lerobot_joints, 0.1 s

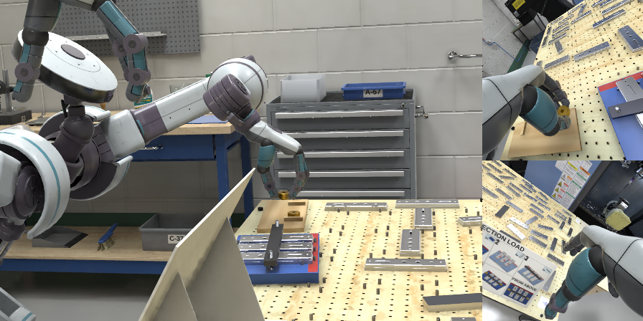R joints 32 116 32 52 112 -92 -22, 561 -810 443, 0 0 -100, 100 0 0, 119, tips 21 -14 152, 30 130 154, 6 130 155. L joints 149 42 -94 129 74 -98 104, 633 84 102, 0 0 -100, -94 -34 0, 19, tips 21 -37 153, 34 -76 155, 9 -77 154. Torso joints 274. Camera 944 -1650 521, -22 96 -19, 97 22 -6
{"right_j1.pos": 31.9, "right_j2.pos": 115.7, "right_j3.pos": 32.2, "right_j4.pos": 51.9, "right_j5.pos": 112.2, "right_j6.pos": -92.4, "right_j7.pos": -22.0, "right_grip.pos": 100, "right_thumb_x.pos": 21.3, "right_thumb_y.pos": -13.6, "right_thumb_z.pos": 151.9, "right_index_x.pos": 29.9, "right_index_y.pos": 129.6, "right_index_z.pos": 153.6, "right_middle_x.pos": 5.8, "right_middle_y.pos": 130.3, "right_middle_z.pos": 154.5, "left_j1.pos": 148.8, "left_j2.pos": 41.7, "left_j3.pos": -93.6, "left_j4.pos": 128.6, "left_j5.pos": 74.3, "left_j6.pos": -98.4, "left_j7.pos": 103.6, "left_grip.pos": 16, "left_thumb_x.pos": 21.4, "left_thumb_y.pos": -36.9, "left_thumb_z.pos": 152.7, "left_index_x.pos": 34.0, "left_index_y.pos": -76.4, "left_index_z.pos": 154.7, "left_middle_x.pos": 9.3, "left_middle_y.pos": -77.2, "left_middle_z.pos": 154.5, "t1.pos": 273.6}

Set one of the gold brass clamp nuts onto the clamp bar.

{"right_j1.pos": 31.9, "right_j2.pos": 115.8, "right_j3.pos": 32.3, "right_j4.pos": 51.6, "right_j5.pos": 112.3, "right_j6.pos": -92.5, "right_j7.pos": -22.2, "right_grip.pos": 100, "right_thumb_x.pos": 21.2, "right_thumb_y.pos": -13.5, "right_thumb_z.pos": 151.9, "right_index_x.pos": 30.0, "right_index_y.pos": 129.5, "right_index_z.pos": 153.6, "right_middle_x.pos": 5.7, "right_middle_y.pos": 130.2, "right_middle_z.pos": 154.5, "left_j1.pos": 148.9, "left_j2.pos": 32.5, "left_j3.pos": -93.5, "left_j4.pos": 124.3, "left_j5.pos": 77.2, "left_j6.pos": -103.2, "left_j7.pos": 113.7, "left_grip.pos": 4, "left_thumb_x.pos": 23.3, "left_thumb_y.pos": -59.8, "left_thumb_z.pos": 146.0, "left_index_x.pos": 32.0, "left_index_y.pos": -65.3, "left_index_z.pos": 151.3, "left_middle_x.pos": 8.5, "left_middle_y.pos": -66.8, "left_middle_z.pos": 149.9, "t1.pos": 272.3}
